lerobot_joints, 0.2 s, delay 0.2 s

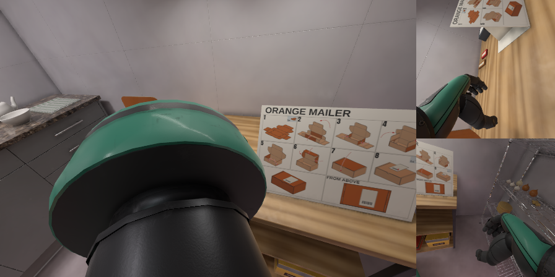R joints 2 66 8 124 85 -60 10, 442 -242 941, -5 36 -93, 92 38 9, 45, tips 15 17 124, 21 77 126, 4 77 125, -12 77 122, -27 80 109. L joints -10 -1 100 131 62 -94 -76, 88 595 903, 8 48 -87, -99 -2 -10, 67, tips 15 -6 124, 21 -88 126, 4 -88 125, -12 -89 122, -27 -89 109. Torso joints 234. Base. Head 76 36. Camera 81 85 1298, 11 78 -61, 96 -24 -13
{"right_j1.pos": 2.4, "right_j2.pos": 65.9, "right_j3.pos": 8.3, "right_j4.pos": 123.7, "right_j5.pos": 84.6, "right_j6.pos": -60.5, "right_j7.pos": 10.3, "right_grip.pos": 47, "right_thumb_x.pos": 15.0, "right_thumb_y.pos": 16.9, "right_thumb_z.pos": 124.4, "right_index_x.pos": 21.0, "right_index_y.pos": 76.6, "right_index_z.pos": 125.6, "right_middle_x.pos": 3.8, "right_middle_y.pos": 76.8, "right_middle_z.pos": 125.2, "right_ring_x.pos": -12.4, "right_ring_y.pos": 77.4, "right_ring_z.pos": 121.5, "right_little_x.pos": -27.3, "right_little_y.pos": 79.6, "right_little_z.pos": 109.0, "left_j1.pos": -9.9, "left_j2.pos": -0.5, "left_j3.pos": 100.3, "left_j4.pos": 130.8, "left_j5.pos": 62.4, "left_j6.pos": -94.3, "left_j7.pos": -76.1, "left_grip.pos": 70, "left_thumb_x.pos": 15.0, "left_thumb_y.pos": -6.2, "left_thumb_z.pos": 124.5, "left_index_x.pos": 21.0, "left_index_y.pos": -87.8, "left_index_z.pos": 125.7, "left_middle_x.pos": 3.7, "left_middle_y.pos": -88.2, "left_middle_z.pos": 125.5, "left_ring_x.pos": -12.3, "left_ring_y.pos": -88.7, "left_ring_z.pos": 121.8, "left_little_x.pos": -27.4, "left_little_y.pos": -88.6, "left_little_z.pos": 109.4, "t1.pos": 234.2, "forward.pos": 0.0, "left.pos": 0.0, "turn_left.pos": 0.0, "pan.pos": 76.0, "tilt.pos": 36.1}

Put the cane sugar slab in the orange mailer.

{"right_j1.pos": 2.4, "right_j2.pos": 65.9, "right_j3.pos": 8.3, "right_j4.pos": 123.7, "right_j5.pos": 84.6, "right_j6.pos": -60.5, "right_j7.pos": 10.3, "right_grip.pos": 47, "right_thumb_x.pos": 15.1, "right_thumb_y.pos": 17.0, "right_thumb_z.pos": 124.4, "right_index_x.pos": 21.0, "right_index_y.pos": 76.7, "right_index_z.pos": 125.6, "right_middle_x.pos": 3.8, "right_middle_y.pos": 76.6, "right_middle_z.pos": 125.2, "right_ring_x.pos": -12.4, "right_ring_y.pos": 77.4, "right_ring_z.pos": 121.5, "right_little_x.pos": -27.3, "right_little_y.pos": 79.8, "right_little_z.pos": 108.9, "left_j1.pos": -9.2, "left_j2.pos": 5.2, "left_j3.pos": 89.5, "left_j4.pos": 127.2, "left_j5.pos": 64.0, "left_j6.pos": -94.9, "left_j7.pos": -83.2, "left_grip.pos": 70, "left_thumb_x.pos": 15.1, "left_thumb_y.pos": -5.9, "left_thumb_z.pos": 124.5, "left_index_x.pos": 21.5, "left_index_y.pos": -87.4, "left_index_z.pos": 125.3, "left_middle_x.pos": 3.7, "left_middle_y.pos": -88.4, "left_middle_z.pos": 125.5, "left_ring_x.pos": -12.5, "left_ring_y.pos": -88.8, "left_ring_z.pos": 121.8, "left_little_x.pos": -27.6, "left_little_y.pos": -90.1, "left_little_z.pos": 109.3, "t1.pos": 233.7, "forward.pos": 0.1, "left.pos": -0.2, "turn_left.pos": 0.0, "pan.pos": 76.0, "tilt.pos": 36.1}
